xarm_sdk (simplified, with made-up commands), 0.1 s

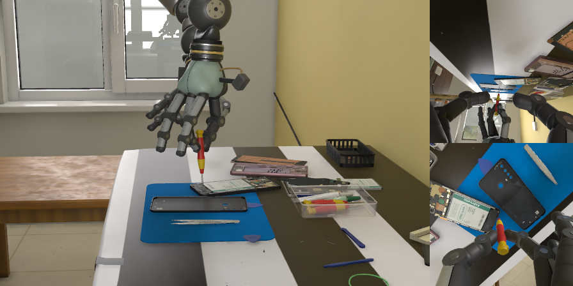R 346 44 800, -7 -8 -99, -65 -75 11, 5, tips 0 -13 144, 23 78 145, 0 10 145, -23 78 145. L 348 270 789, 0 -71 -71, 100 0 0, 29, tips 0 24 129, 23 -102 129, 0 -23 131, -23 -103 129. Base. Camera 321 -1054 1051, 4 97 -22, 100 -4 0
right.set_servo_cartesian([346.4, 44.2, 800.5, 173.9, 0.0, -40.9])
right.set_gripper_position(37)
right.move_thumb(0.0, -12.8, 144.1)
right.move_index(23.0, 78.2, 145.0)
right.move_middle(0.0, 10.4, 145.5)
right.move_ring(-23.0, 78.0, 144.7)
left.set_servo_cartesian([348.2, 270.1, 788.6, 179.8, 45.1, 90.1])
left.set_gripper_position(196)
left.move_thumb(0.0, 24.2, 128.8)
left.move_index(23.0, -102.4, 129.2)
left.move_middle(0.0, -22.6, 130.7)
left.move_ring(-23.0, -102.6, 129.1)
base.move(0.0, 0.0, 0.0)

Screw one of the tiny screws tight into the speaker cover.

right.set_servo_cartesian([347.4, 44.4, 797.6, 174.1, 0.0, -69.8])
right.set_gripper_position(0)
right.move_thumb(0.0, 6.0, 134.7)
right.move_index(23.0, 77.9, 145.1)
right.move_middle(0.0, -17.9, 129.3)
right.move_ring(-23.0, 78.3, 144.6)
left.set_servo_cartesian([348.2, 270.1, 788.1, 179.9, 45.1, 90.1])
left.move_thumb(0.0, 24.1, 128.8)
left.move_index(23.0, -101.6, 130.0)
left.move_middle(0.0, -22.7, 130.7)
left.move_ring(-23.0, -102.6, 129.2)
